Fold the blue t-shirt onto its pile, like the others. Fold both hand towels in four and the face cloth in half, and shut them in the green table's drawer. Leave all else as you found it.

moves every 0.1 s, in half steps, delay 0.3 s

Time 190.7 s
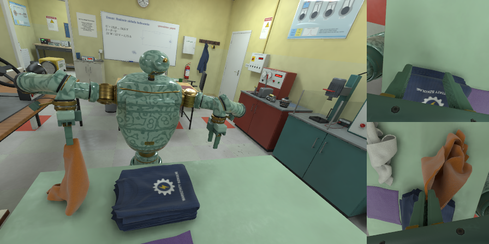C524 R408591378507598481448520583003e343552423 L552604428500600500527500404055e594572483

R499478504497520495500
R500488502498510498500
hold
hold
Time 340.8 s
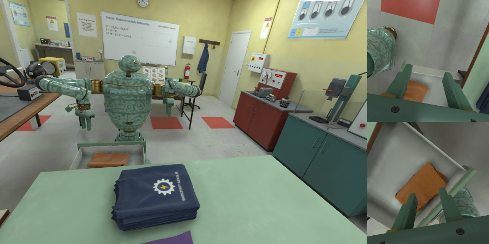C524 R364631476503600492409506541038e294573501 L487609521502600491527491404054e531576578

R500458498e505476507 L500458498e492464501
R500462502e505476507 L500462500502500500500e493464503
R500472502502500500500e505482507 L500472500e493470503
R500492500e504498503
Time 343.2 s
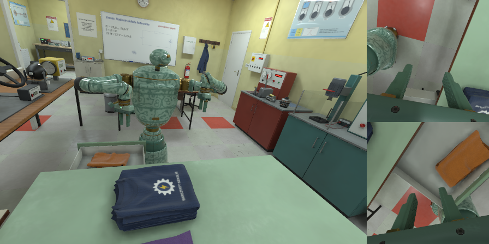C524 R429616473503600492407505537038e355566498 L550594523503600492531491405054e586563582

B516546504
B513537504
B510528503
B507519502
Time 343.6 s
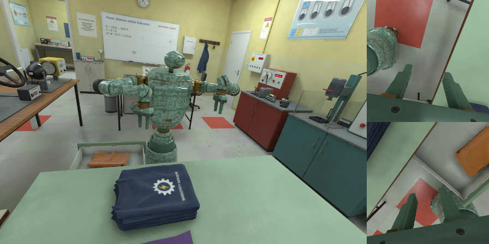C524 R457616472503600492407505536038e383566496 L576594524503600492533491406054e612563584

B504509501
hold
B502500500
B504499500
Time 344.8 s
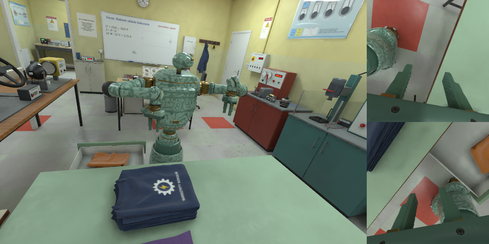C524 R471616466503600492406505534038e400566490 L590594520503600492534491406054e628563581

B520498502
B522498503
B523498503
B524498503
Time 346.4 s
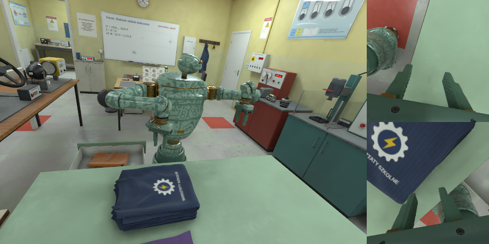C524 R486616426503600492405505531038e414566447 L603594483503600492537491408054e639563546

B527498504
B526498503
B525497503
B524497503
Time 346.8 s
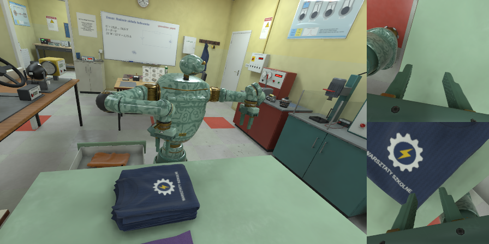C524 R491616414503600492405505530038e418566435 L607594473503600492538491408054e642563536

B523498503
B521498502
B520498502
B519498502
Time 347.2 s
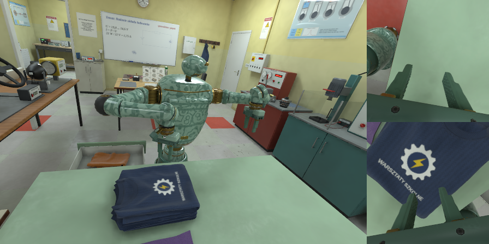C524 R495617404503600492405505529038e423566424 L611594464504600492539491408054e645563527

B517498502
B515498502
B514499502
B512499502
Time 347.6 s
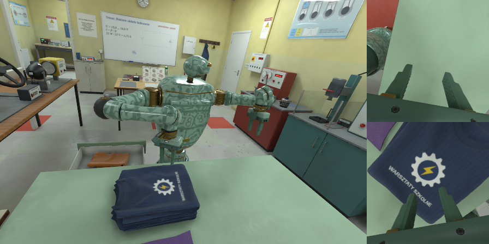C524 R499616396503600492404505529038e426566415 L614594457504600492539491409054e648563520

B510499501
B508499501
B506499501
B504500501
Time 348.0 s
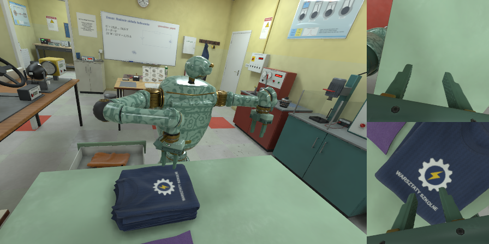C524 R501617391503600492404505528038e429566409 L616594452503600492540491409054e650563515

hold
hold
hold
hold
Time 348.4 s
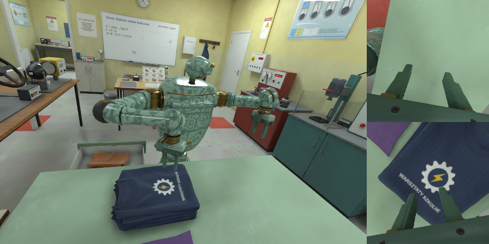C524 R502617388503600492404505528038e430566406 L617594450504600492540491409054e651563513

hold
R490500486
R477498468498500500500
R464498449496500499500
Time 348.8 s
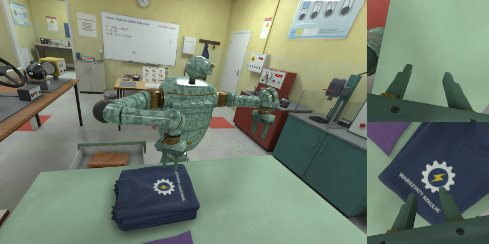C524 R502616389503600492404505528038e430566406 L617594450504600492540491409054e651563513

R456500436494498499500
R453500429494498499500
R453500431494498499500
R455502433494498499500
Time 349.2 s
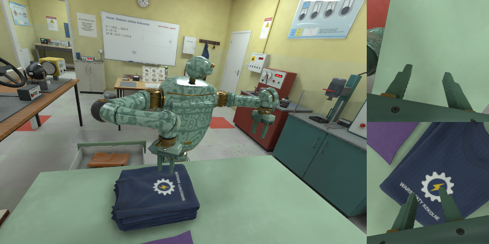C524 R497616381504600491404506528038e427566407 L617594450504600492540491409054e651563513

R456504436494500499500
R458504436494500501500
R460504438494498501500
R461504441492498499500
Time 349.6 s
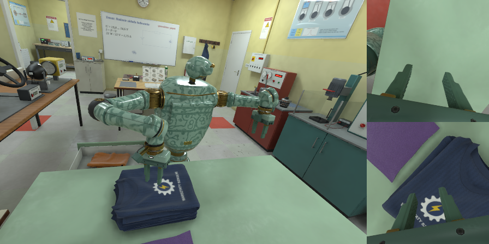C524 R487617366505599487404508526038e423567410 L617594450504600492540491409054e651563513

R461504443492500499500
R463504443494500499500
R465506445494498501500
R466512448493496503500
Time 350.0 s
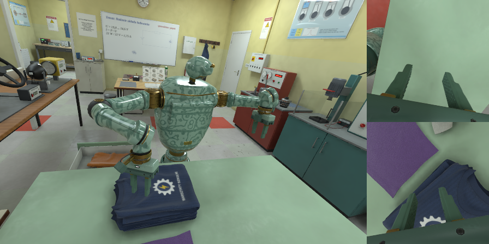C524 R478618353505598483404509525038e422567410 L617594450504600492540491409054e651563513

R466518450493496505500
R468528452495496505500
R470540452495496507500
R469552454494496509500
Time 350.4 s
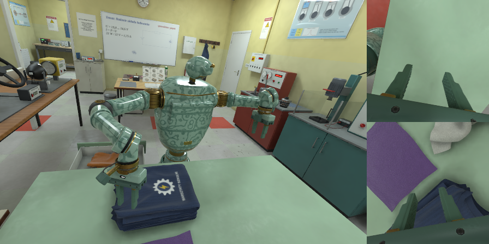C524 R470621340504598479403509522038e425569409 L617594450504600492540491409054e651563513

R471560456492496509500
R473566457493496507500
R475568459495496507500
R481558468495496505500
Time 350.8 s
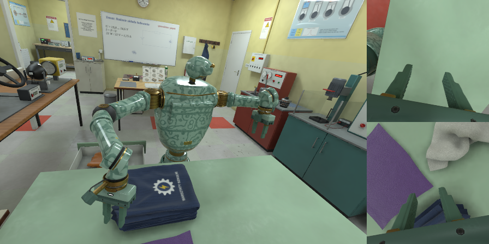C524 R464630331500597477402504519038e428571407 L617594450504600492540491409054e651563513

R487542480495498505500
R493522491
hold
R500500500
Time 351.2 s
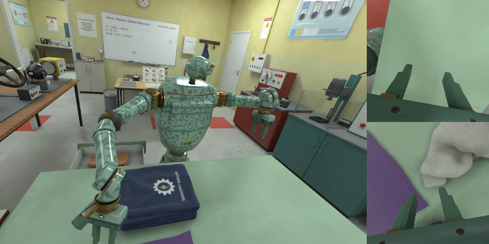C524 R459642323496596474401501516038e435578404 L617594450504600492540491409054e651563513

hold
hold
R502508500
R502518500
R502528498500500502500
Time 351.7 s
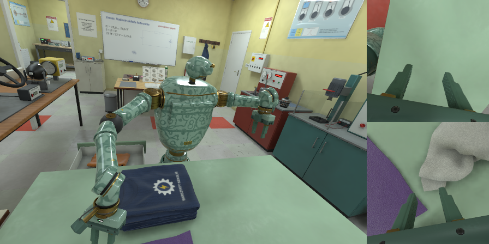C524 R458644322495596473401500516038e437579404 L617594450504600492540491409054e651563513

R503536494499500504500
R501540494
R501540494497500504500
R499540494
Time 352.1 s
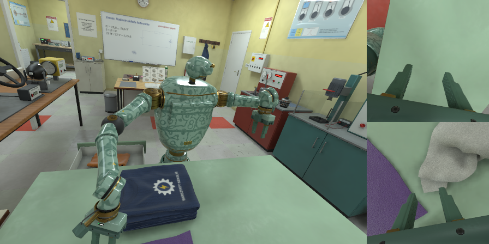C524 R459649322494596473401499516038e438581404 L617594450504600492540491409054e651563513

R499542494
R499540494
R501538496
R500532500
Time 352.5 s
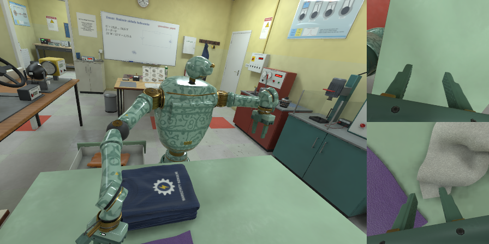C524 R459658320493596472401497516038e443586403 L617594450504600492540491409054e651563513

R500524502
hold
R500506502
hold
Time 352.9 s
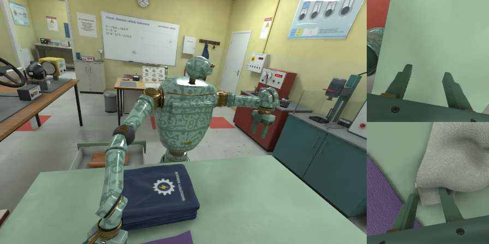C524 R459665320493596472401497516038e450590403 L617594450504600492540491409054e651563513

hold
R500506500500500500497
hold
R500506500500500498494
hold
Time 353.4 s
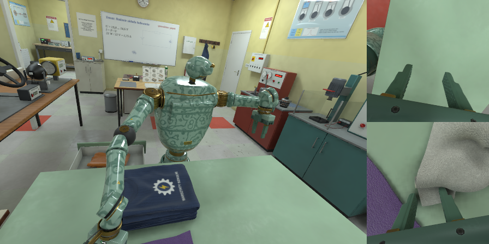C524 R459666320492595471401497516038e450591403 L617594450504600492540491409054e651563513

R502506502500500498493
hold
hold
R502506502502500498496
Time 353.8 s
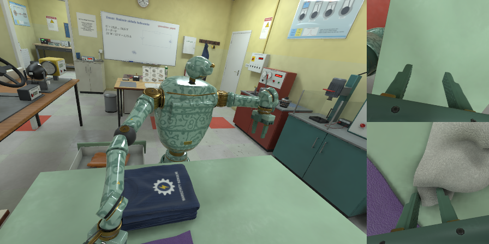C524 R459666319492595471401497516030e451591403 L617594450504600492540491409054e651563513

hold
R502506500500500500494
hold
R502506502500500498496
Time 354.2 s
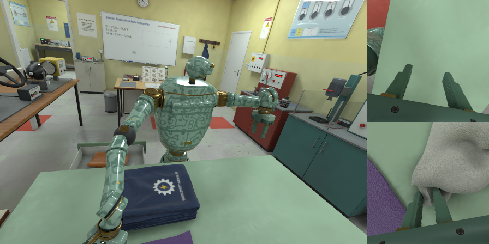C524 R459666319492596472401497516019e451591403 L617594450504600492540491409054e651563513

hold
hold
R502506502500498500497
R502506502500498500497
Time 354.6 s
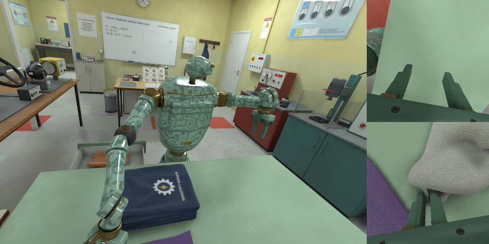C524 R459666319492595471401496516010e451591403 L617594450504600492540491409054e651563513

hold
hold
hold
hold
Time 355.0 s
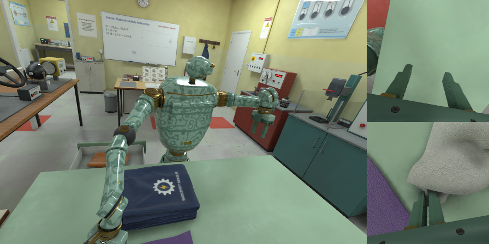C524 R459666319492595471401496516005e450591403 L617594450504600492540491409054e651563513

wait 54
R497490504502500498500
R495470503
R491446505501500496500
R489428506501500494500
R482422509
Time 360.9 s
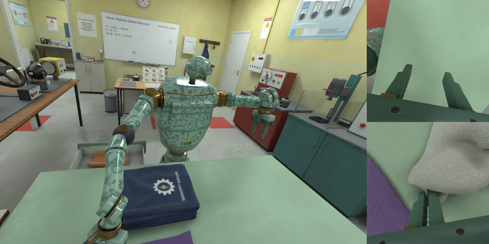C524 R458663320492596472401497516005e448589403 L617594450504600492540491409054e651563513

R482424509501500496500
R478428510498500498500
R474428512496500499500
R467428515496500501500
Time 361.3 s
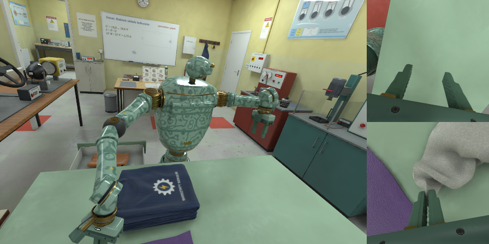C524 R456650321495596472401499516005e440583404 L617594450504600492540491409054e651563513

R465430516496500501500
R463432516496500501500
R460432518494500501500
R460432522
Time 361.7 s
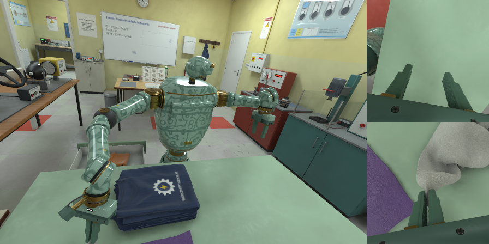C524 R450635323495595469401500516005e429576407 L617594450504600492540491409054e651563513

R459434523496500499500
R462436522494500501500
R465436524494500501500
R469436527496500501500
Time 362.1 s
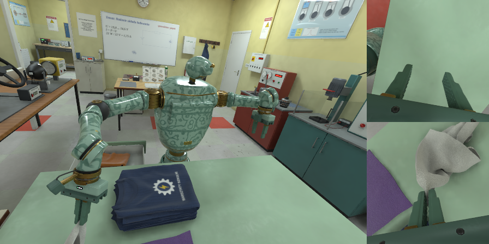C524 R442621328494594466401500516005e419570412 L617594450504600492540491409054e651563513

R469436529496500501500
R470436533494500501500
R472436536494500501500
R471438540494500501500
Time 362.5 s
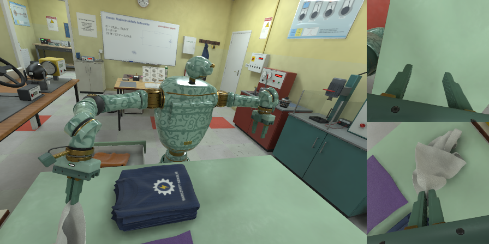C524 R435607333494592461401500516005e411566419 L617594450504600492540491409054e651563513

R473440542496500501500
R474440546496500501500
R476442545496500501500
R479452539496500499500
